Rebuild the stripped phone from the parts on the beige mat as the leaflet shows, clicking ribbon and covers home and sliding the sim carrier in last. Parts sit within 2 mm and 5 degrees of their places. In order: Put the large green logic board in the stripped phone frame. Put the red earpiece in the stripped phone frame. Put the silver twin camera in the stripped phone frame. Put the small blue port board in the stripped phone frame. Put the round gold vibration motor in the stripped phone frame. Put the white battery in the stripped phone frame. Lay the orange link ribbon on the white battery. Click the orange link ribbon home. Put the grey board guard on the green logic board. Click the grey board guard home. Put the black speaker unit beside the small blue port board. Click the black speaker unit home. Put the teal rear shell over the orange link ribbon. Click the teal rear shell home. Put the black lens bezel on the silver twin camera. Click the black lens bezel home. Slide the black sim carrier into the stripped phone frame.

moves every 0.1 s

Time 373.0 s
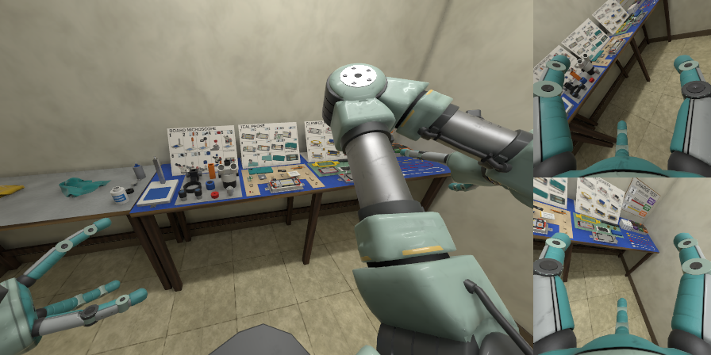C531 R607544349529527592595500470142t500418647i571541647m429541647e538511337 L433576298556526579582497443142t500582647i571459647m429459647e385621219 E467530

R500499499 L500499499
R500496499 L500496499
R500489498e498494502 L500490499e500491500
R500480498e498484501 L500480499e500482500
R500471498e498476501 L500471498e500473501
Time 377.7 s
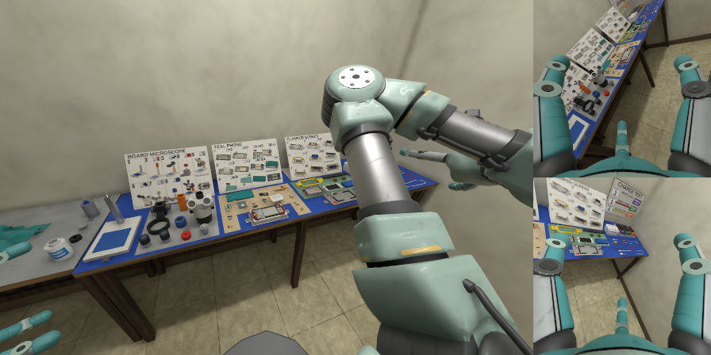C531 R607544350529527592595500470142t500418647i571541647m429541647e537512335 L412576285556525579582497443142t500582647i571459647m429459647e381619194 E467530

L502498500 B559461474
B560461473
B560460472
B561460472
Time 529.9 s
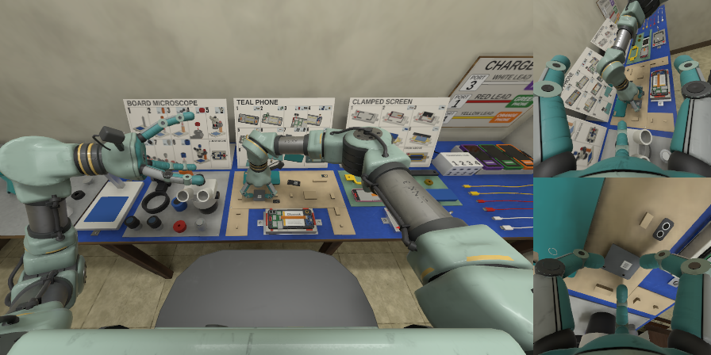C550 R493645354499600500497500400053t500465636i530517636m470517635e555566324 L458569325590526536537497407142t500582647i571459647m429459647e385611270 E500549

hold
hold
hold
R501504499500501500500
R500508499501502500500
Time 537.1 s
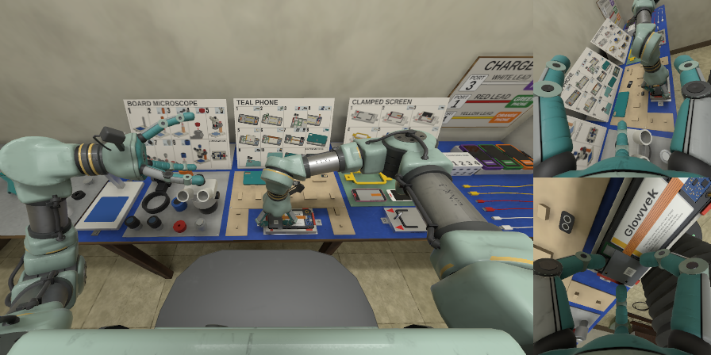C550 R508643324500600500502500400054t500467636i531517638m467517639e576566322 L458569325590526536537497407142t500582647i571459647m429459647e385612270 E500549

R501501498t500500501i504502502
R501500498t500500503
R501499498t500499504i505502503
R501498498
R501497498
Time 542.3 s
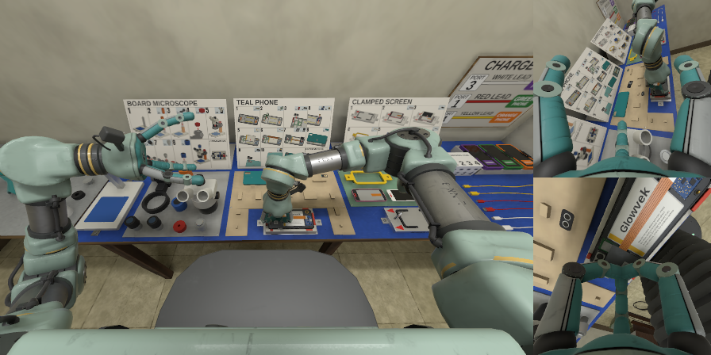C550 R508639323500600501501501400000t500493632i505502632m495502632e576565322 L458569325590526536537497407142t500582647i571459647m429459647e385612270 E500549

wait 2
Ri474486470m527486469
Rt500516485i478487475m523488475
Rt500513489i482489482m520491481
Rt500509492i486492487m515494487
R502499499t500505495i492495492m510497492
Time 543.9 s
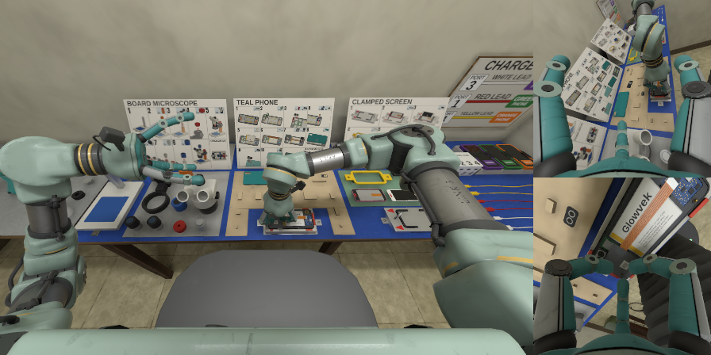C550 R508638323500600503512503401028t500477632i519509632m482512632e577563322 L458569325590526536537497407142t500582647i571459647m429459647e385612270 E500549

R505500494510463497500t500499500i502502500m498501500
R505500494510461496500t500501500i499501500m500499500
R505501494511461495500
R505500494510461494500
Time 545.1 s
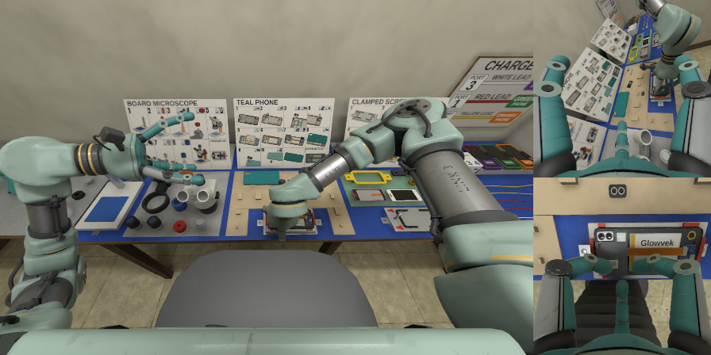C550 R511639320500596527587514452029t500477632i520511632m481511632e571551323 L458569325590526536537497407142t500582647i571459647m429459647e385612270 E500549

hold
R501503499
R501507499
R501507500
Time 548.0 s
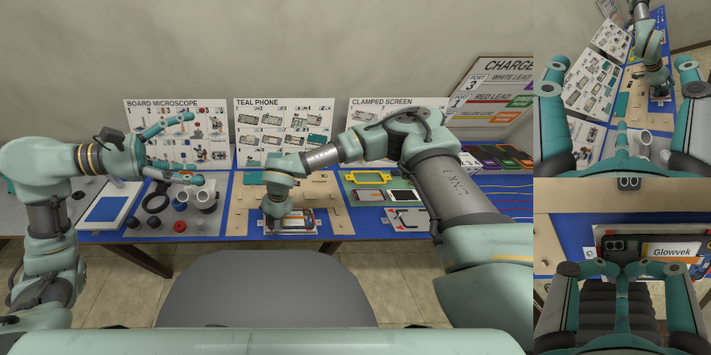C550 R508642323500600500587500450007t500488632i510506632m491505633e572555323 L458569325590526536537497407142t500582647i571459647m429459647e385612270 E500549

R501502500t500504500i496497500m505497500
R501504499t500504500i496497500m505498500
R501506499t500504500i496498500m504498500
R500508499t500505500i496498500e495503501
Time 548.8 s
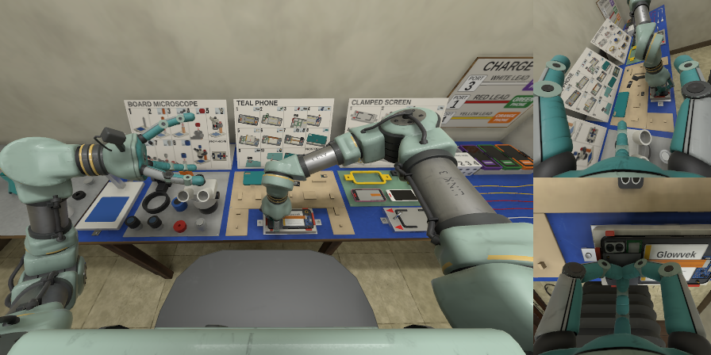C549 R507644324500600500587500450000t500494631i506503631m495504631e571556324 L458569325590525536537497407142t500582647i571459647m429459647e385612271 E500549

R502515500t500521481i473485469m528483468
Rt500520483i473485471
Rm527483470
R502510501
R502505501
R502499501
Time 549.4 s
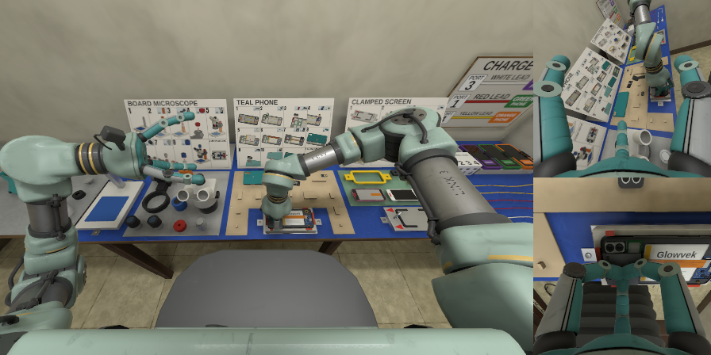C549 R507644324500600500587500450000t500495631i506503631m495504631e571555324 L458569326590526536537497407142t500582647i571459647m429459647e385611271 E500549

R502493500
R501488500t500520482i473485470m527483469
R501485499m527484467
R501483498t500521481
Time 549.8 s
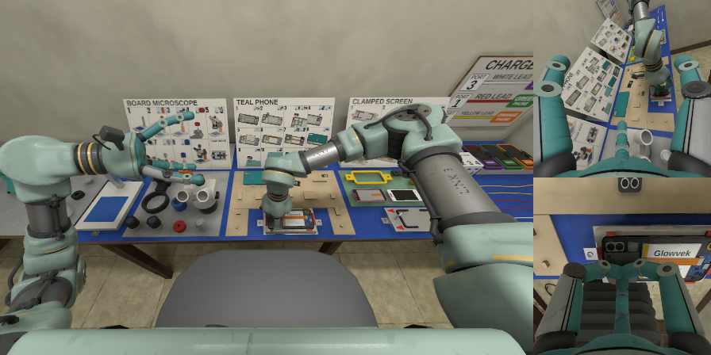C550 R508641323500600500587500450000t500494632i506502632m495503632e572553323 L458569325590526536537497407142t500582647i571459647m429459647e384611270 E500549

R501485498
R501489499
hold
hold
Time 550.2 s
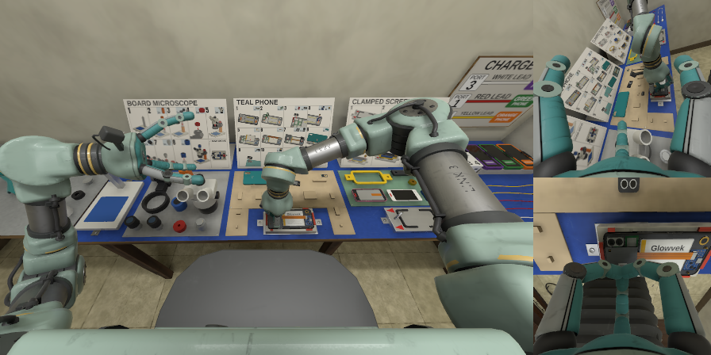C550 R508638323500600500587500450000t500494632i506502632m495503632e572551323 L458569325590526536537497407142t500582647i571459647m429459647e384611271 E500549

Rt500518484i476488474m524486473
Rt500514488i480490480m521489479
Rt500510491i484493486m516491485
R503496501502499504500t500507492i487495488m513494487
R506492506506496512500t500494498i500503495m500502495
R511488512511492520500t500481502i515511500m484511500
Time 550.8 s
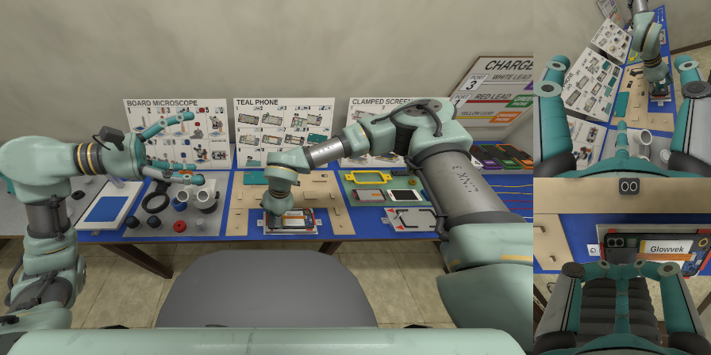C550 R508637324496600502587504451000t500492630i507503630m495503631e575551322 L458569325590525536537497407142t500582647i571459647m429459647e385611270 E500549

R515488518516487527500t500476503i521514503m478514502
R517489521520483529500i518510503
R518491524525479529500t500492500i509505502m490505502
R519493527528477525500t500499499m497501500
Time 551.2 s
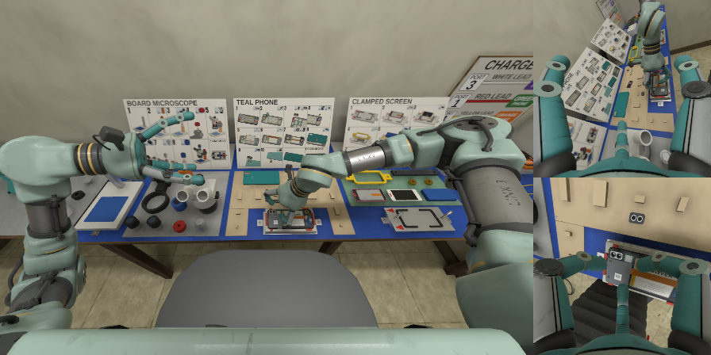C550 R511634331465592518587539470044t500469633i526515632m475516633e598556314 L458569325590526536537497407142t500582647i571459647m429459647e384611270 E500549

R520495530531476519500
R521496534533475512500t500501500
R522498537534474503500t500501500i499499499e526505479
R522501539531473494500m500499500e508485495
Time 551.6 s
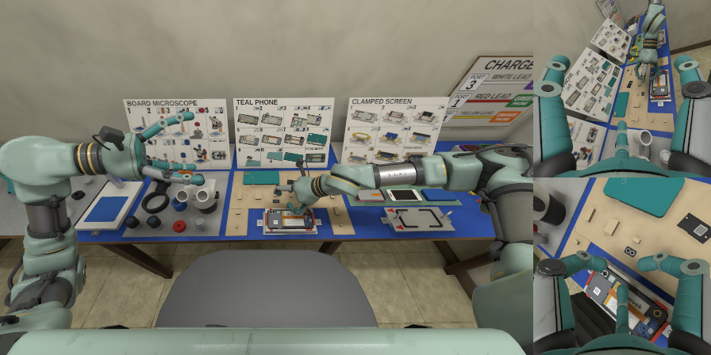C550 R517632342444575534582556511044t500470632i526516633m474516632e613562303 L458569325590526536537497407142t500582647i571459647m429459647e384611271 E500549

R522503541526472484500t500501500i499499500e490471510
R521504541519473475500m501499500e474459522 Le501499500
R519505540511473469500e460455529
R517506536503475467500e451457531
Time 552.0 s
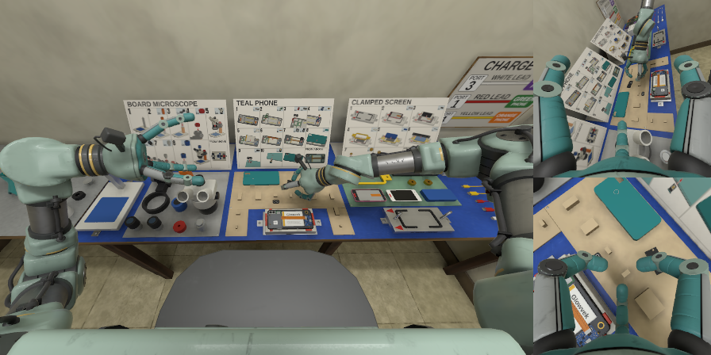C550 R524635356450579536582531548042t500471632i525515633m475515632e608552307 L458569325590526536537497407142t500582647i571459647m429459647e384612270 E500549

R515507532497477467500e446466530
R512508528492479468500e445483528
R511511526486480468500e438500529
R509514524482482469500e431510528
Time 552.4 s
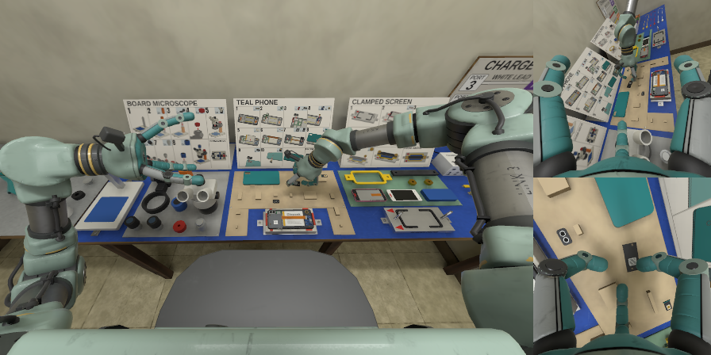C550 R530639366475594521575505566042t500471632i525515633m475515632e591544316 L458569325590526536537497407142t500582647i571459647m429459647e384612270 E500549

R506517519482485473500e434522524
R503517513484490480500e442526518
R502512507490494488500e463522510
hold
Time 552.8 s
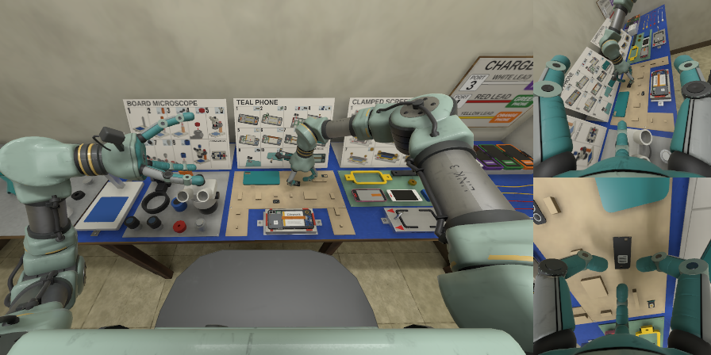C550 R532644371498600501566500575042t500471632i525515633m475515632e573550322 L458569325590526536537497407142t500582647i571459647m429459647e385611270 E500549

hold
hold
hold
R500500499
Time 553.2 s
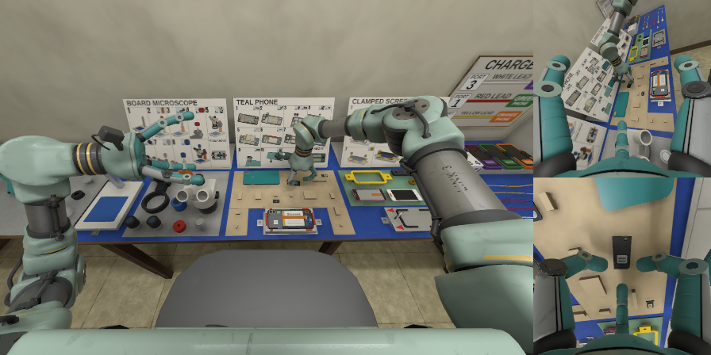C550 R533645371500600500565500576042t500471632i525515633m475515632e572551323 L458568325590526536537497407142t500582647i571459647m429459647e384611270 E500549

R500505499
R500511498500501499500
R500514498
R500514498
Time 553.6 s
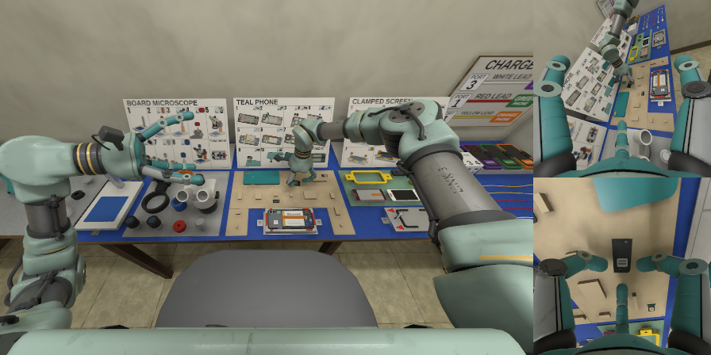C550 R532647371500600500566500575042t500471632i525515633m475515632e571553323 L458569325590526536537497407142t500582647i571459647m429459647e384611270 E500549

R501512499
R501510499
R501507499
hold
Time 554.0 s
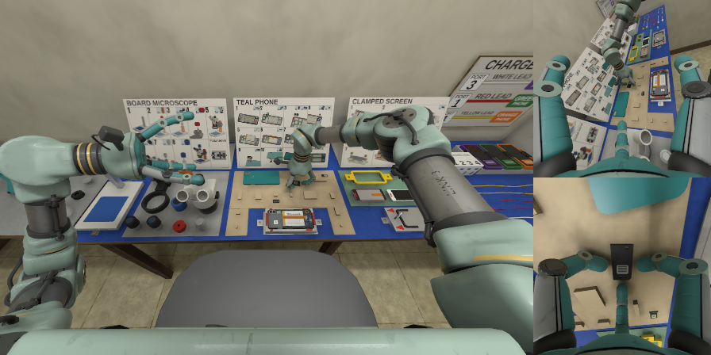C550 R532651371501600500566500575042t500471632i525515633m475515632e570556323 L458569325590526536537497407142t500582647i571459647m429459647e384611270 E500549

hold
hold
R502500498t500505500i496497500m504498500
R502500498499499501500
Rt500505500m504498500
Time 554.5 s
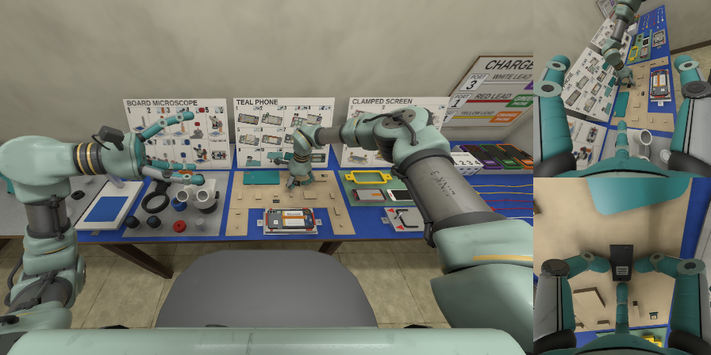C550 R532652371500600500566500575035t500474632i522513632m477513632e570556323 L458569325590526536537497407142t500582647i571459647m429459647e384611270 E500549

R502500498t500503500i496498500m504498500
R502500498500500500500t500503500m504498500
R501500498t500499501i499500501m504498501
Rt500498500i501500500m504498500
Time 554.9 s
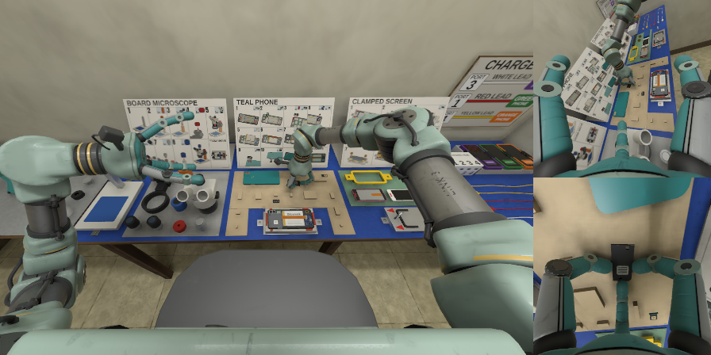C550 R532652371500600500565500576029t500477633i520512632m481511632e570556323 L458569325590526536537497407142t500582647i571459647m429459647e384611270 E500549

Rt500500499i498499499m501499499
Rt500504499i495497498m503498498
R501499498t500505498i494497497m504497497
R503491495502501503500t500505498i493496497
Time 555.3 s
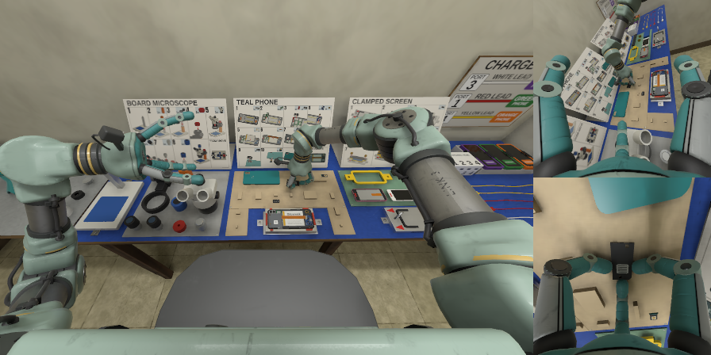C550 R532652371500600499565500576027t500477632i520512632m484510631e570556323 L458569325590526536537497407142t500582647i571459647m429459647e384611270 E500549

R506483492506503507500i493495496m505497497
R510477486512507514500t500506497i493494496
R514477479518511522500
R516480472521516529500m501499500
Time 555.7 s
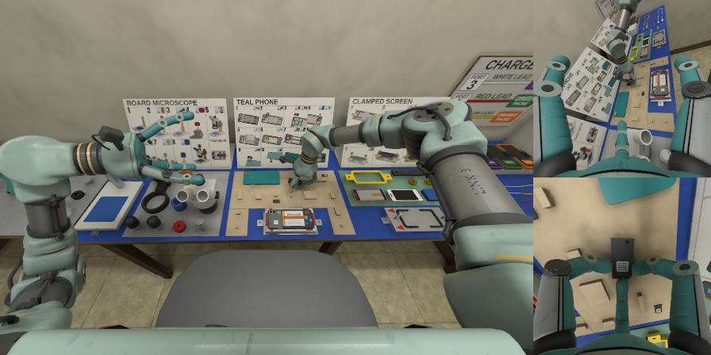C550 R535647368489599511570500572024t500477633i518513632m486508630e584550319 L458569325590525536537497407142t500582647i571459647m429459647e385611270 E500549

R515482466521520534500
R513485460517524537500i495492496m501500500
R511488456512526538500
R511489453505529536500
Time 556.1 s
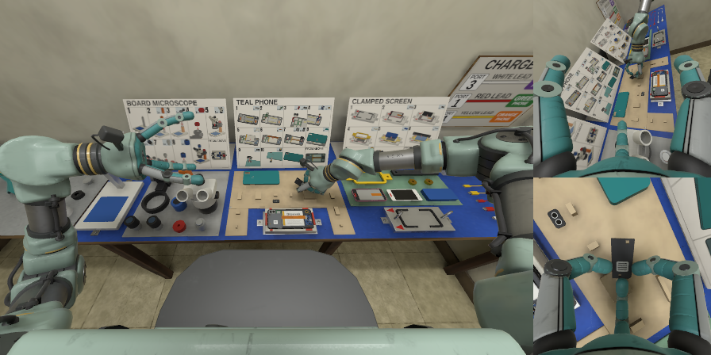C550 R538642358460584537583516554024t500477633i518513632m486508630e613557303 L458568325590526536537497407142t500582647i571459647m429459647e384611270 E500549

R511490451498532533500
R509490450488533525500
R506492451479534517500i496491496
R500493454471532508500
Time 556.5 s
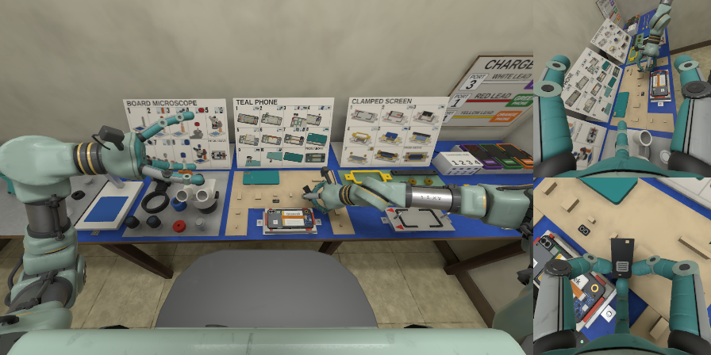C550 R541639343451574546587545520024t500477633i518513632m487508630e627571284 L458568325590526536537497407142t500582647i571459647m429459647e384611271 E500549

R496496458467530499500
R492498462465527491500m502498498e476488534
R491499465465525483500e463482549
R489500468466523477500m501499499e450479559
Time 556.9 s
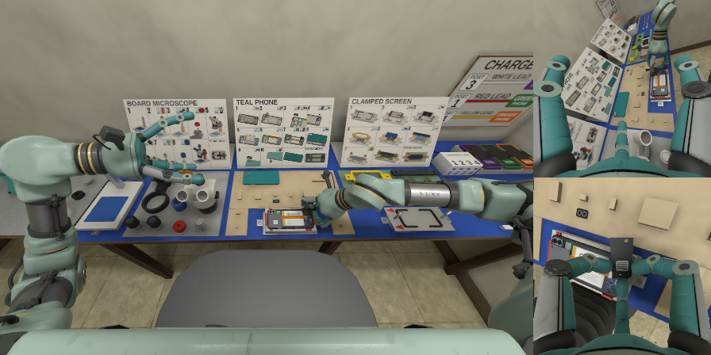C550 R539639330468590529588540475024t500476633i518512632m487508630e623569291 L458569325590526536537497407142t500582647i571459647m429459647e384611271 E500549

R489501471468520473500
R491505477475515476500
R494508484483509482500
R497508491491504489500
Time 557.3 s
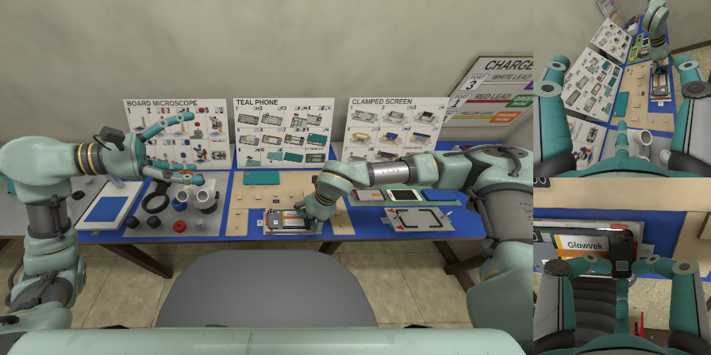C550 R537641321495600504587506451024t500476633i518512632m487508630e607564307 L458569325590526536537497407142t500582647i571459647m429459647e385611270 E500549

hold
hold
Rt500507496i496491496m500500501
hold
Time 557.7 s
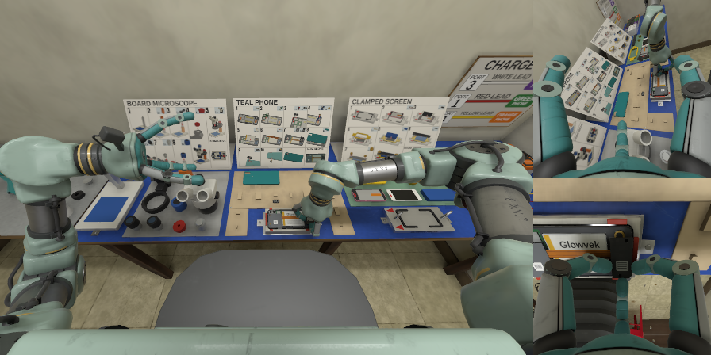C550 R537643320500600500587500450024t500476633i519512632m487508630e604564309 L458569325590526536537497407142t500582647i571459647m429459647e384611270 E500549

R500499499i496492496m502499499
hold
Rm501500499
R500499498497502500500
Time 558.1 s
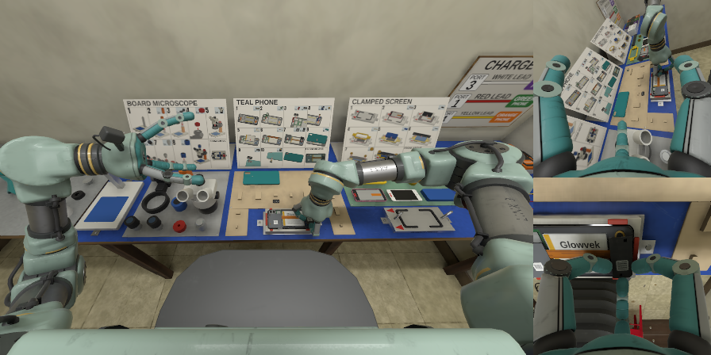C550 R537643320500600500587500451024t500477633i520511633m488508630e604564309 L458569325590526536537497407142t500582647i571459647m429459647e384611270 E500549

R499500498493504499500
R499501498490505499500
R499501498490505499500
R500501498493504499500i494492495m501498499
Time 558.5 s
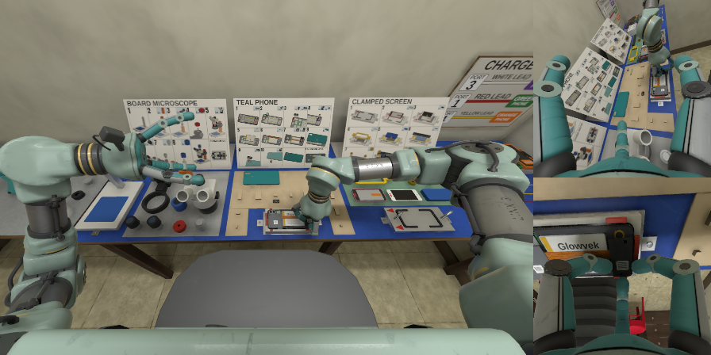C550 R537643320501600492585495447024t500477633i520512633m488508629e602565310 L458569325590526536537497407142t500582647i571459647m429459647e384611270 E500549

hold
hold
hold
Rt500505497i495494496
Rt500502499i498497499
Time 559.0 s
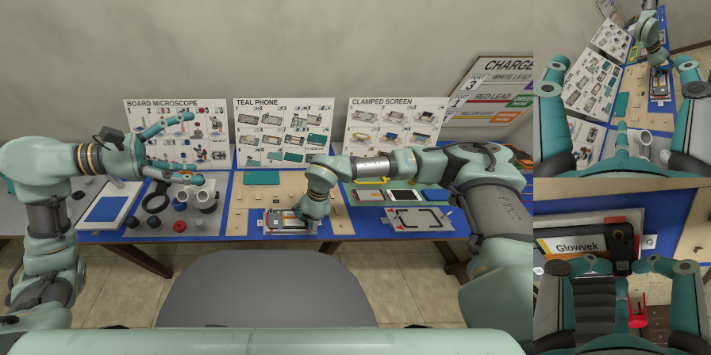C550 R537643320501599488583493445023t500477632i520512633m489506629e602565311 L458569325590526536537497407142t500582647i571459647m429459647e384611270 E500549

Rt500499500i501500500m499500500
Rt500498500i502501500m498501500
Rt500496500i503502500m497502500
Rt500498500i502501500m493504501
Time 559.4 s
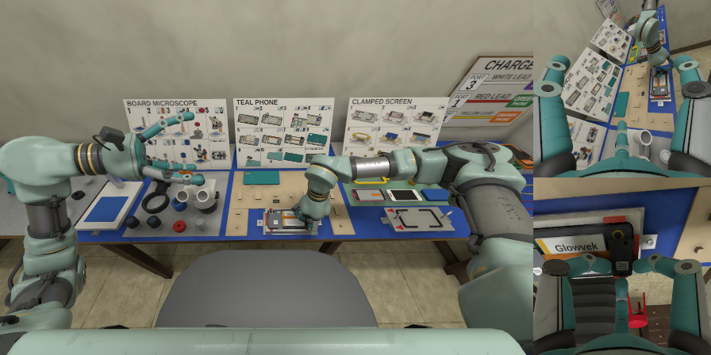C550 R537643319501599488583492445027t500475632i521512633m487507629e602565310 L458569325590526536537497407142t500582647i571459647m429459647e384611270 E500549

Rm493505503
Rt500501500m494504503
Ri499500500
Rm498501501
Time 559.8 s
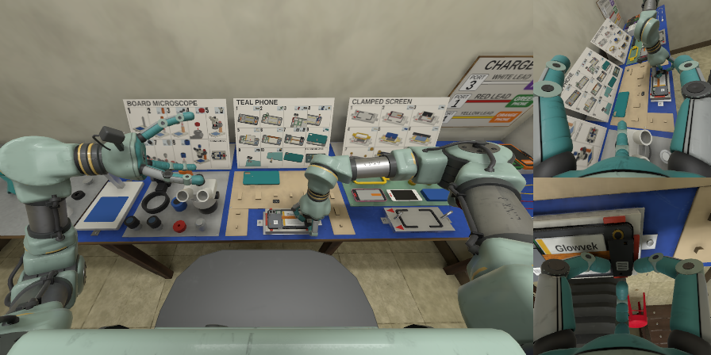C550 R537643319501599488583492445033t500474632i522513633m480512632e602565310 L458569325590526536537497407142t500582647i571459647m429459647e384611270 E500549

hold
R500498499
R500496500
R500493500
R500490500
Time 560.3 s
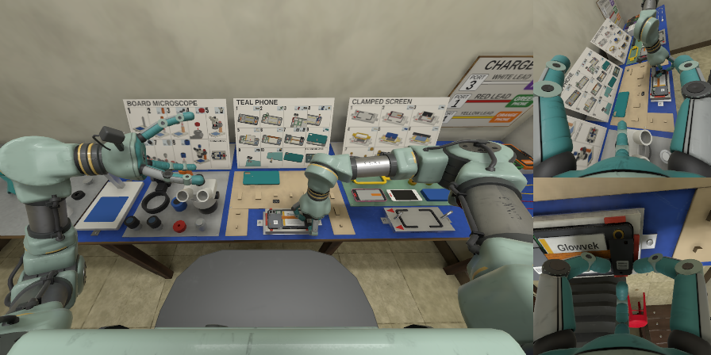C550 R536642320501599488583493445033t500475632i521513633m479512632e602565311 L458569325590526536537497407142t500582647i571459647m429459647e384611270 E500549

R501487500
R501485500
R501488500
R500492500
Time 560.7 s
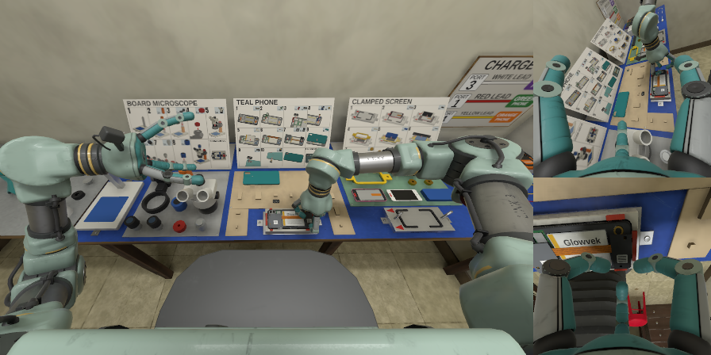C550 R537639320501599488583492445033t500475632i521513633m479512632e602562311 L458569325590526536537497407142t500582647i571459647m429459647e384611270 E500549

hold
hold
hold
R502502501507498501500t500501500
R502504502512496502500
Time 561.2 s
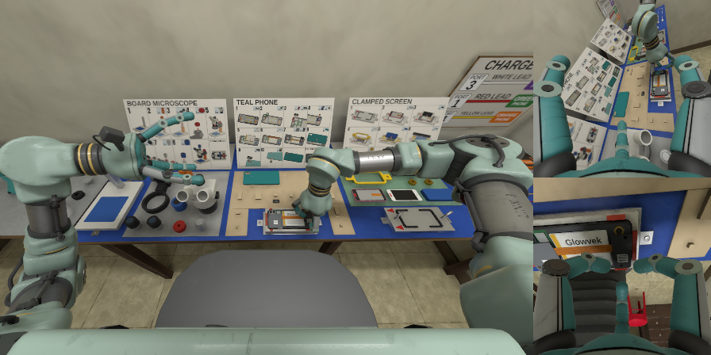C550 R537638320501599490584493446033t500475632i521513633m479512632e602562311 L458569325590526536537497407142t500582647i571459647m429459647e384611270 E500549

R502504501512496502500
hold
hold
hold
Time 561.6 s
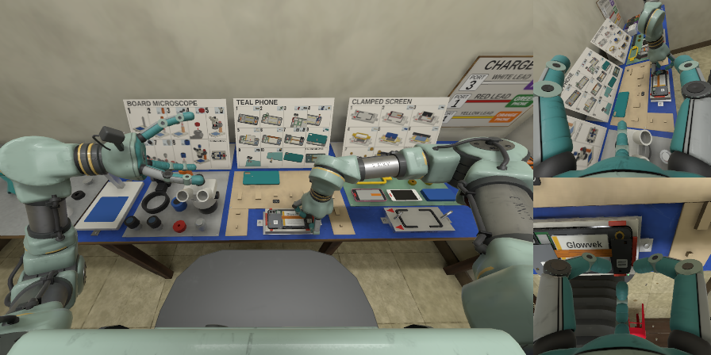C550 R537640321500600500586500448033t500475632i521513633m479512632e604563309 L458569325590526536537497407142t500582647i571459647m429459647e384611270 E500549

hold
R500504499
R500508499
R500511499
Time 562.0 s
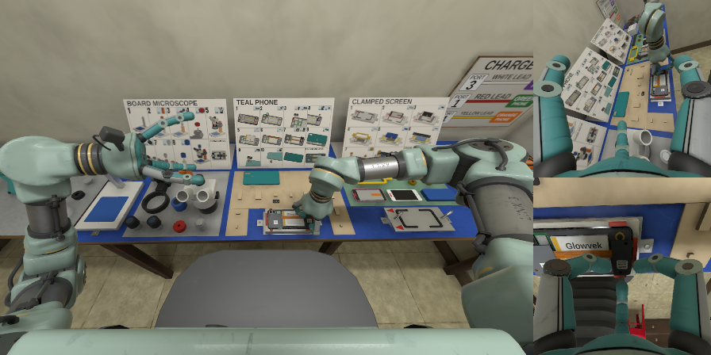C550 R537641321500600500586500448033t500475632i521513633m479512632e604564309 L458569325590526536537497407142t500582647i571459647m429459647e384611270 E500549

R500509499
R500506499
hold
hold
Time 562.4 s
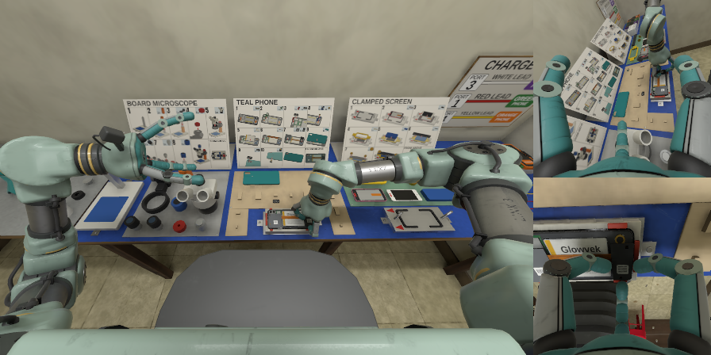C550 R537644321500600500586500448033t500475632i521513633m479512632e603565309 L458569325590526536537497407142t500582647i571459647m429459647e384611270 E500549

hold
hold
Rt500505500i496497500m504498500
hold
Rt500504500i496497500
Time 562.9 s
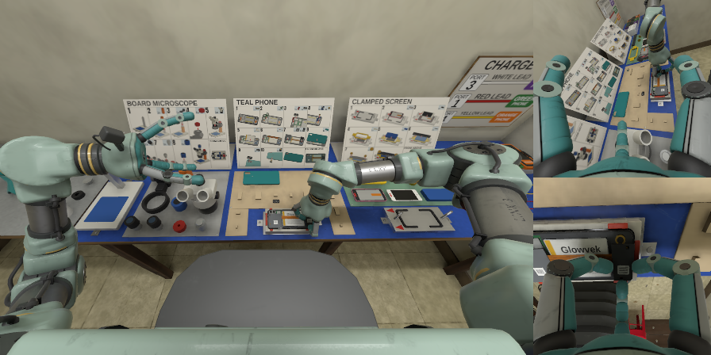C550 R537643321500600500586500448028t500478633i520512633m482511632e603565309 L458569325590526536537497407142t500582647i571459647m429459647e384611270 E500549

Rt500499499i499499499m500500501
R501500499500501500500t500501498i496497497m502499498
Rt500504497i494496496m505497497
Rt500504498i495497497m504498498
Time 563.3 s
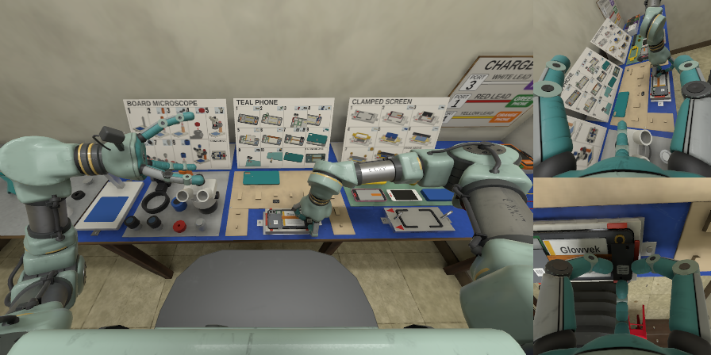C550 R537644321500600500585500448027t500478632i519512633m482510632e603565309 L458569325590526536537497407142t500582647i571459647m429459647e384611270 E500549

hold
Ri494496497m504498498
Ri495496497
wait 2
R500498499
R500496499
R500495498500499500500
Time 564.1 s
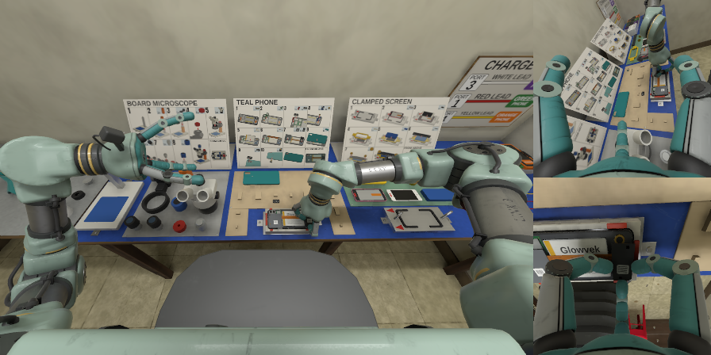C550 R537643321500600500585500448027t500478633i519511633m482510632e603565309 L458569325590526536537497407142t500582647i571459647m429459647e384611270 E500549

R501495496500497500500
R501497495
hold
hold
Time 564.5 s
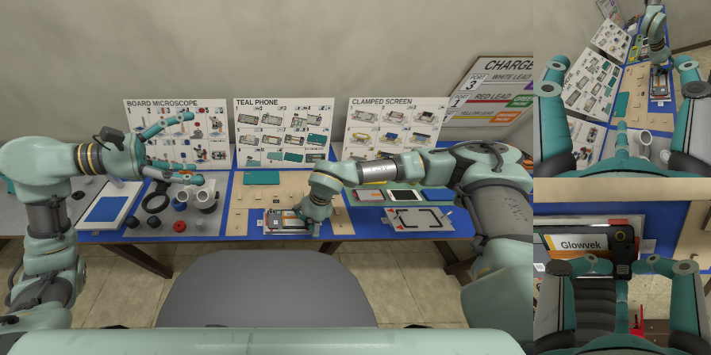C550 R537643320500600500586500450027t500478633i519511633m482510632e604565309 L458569325590526536537497407142t500582647i571459647m429459647e384611270 E500549

hold
hold
R500500498501498500500
R500502498501497500500
R500503498
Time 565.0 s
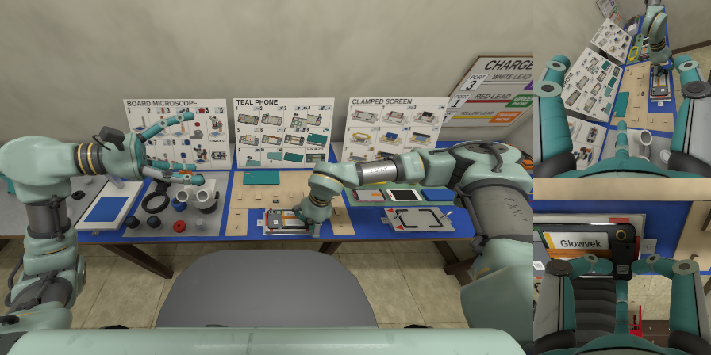C550 R537643320500600501587500451027t500478633i519511633m482510632e604565309 L458569325590526536537497407142t500582647i571459647m429459647e384611270 E500549

R500503498
R500502499
hold
R500500499
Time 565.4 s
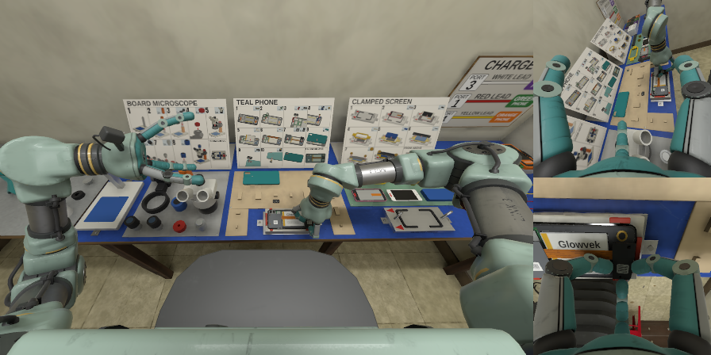C550 R537644320500600501588500452027t500478633i519512632m483510631e603565309 L458569325590526536537497407142t500582647i571459647m429459647e384611270 E500549

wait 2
Rt500504498i495495497m504497498
hold
R501500498500498501500
R501500498500497501500t500505497i494494496m504497497
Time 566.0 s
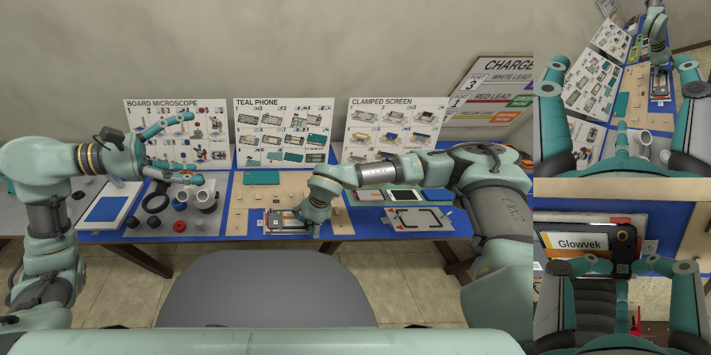C550 R537644320499600501588501453027t500477633i519511633m483510632e603565309 L458569325590526536537497407142t500582647i571459647m429459647e384611270 E500549

R501500498500497501500m505496497
Rt500506497
hold
Ri493495496
hold
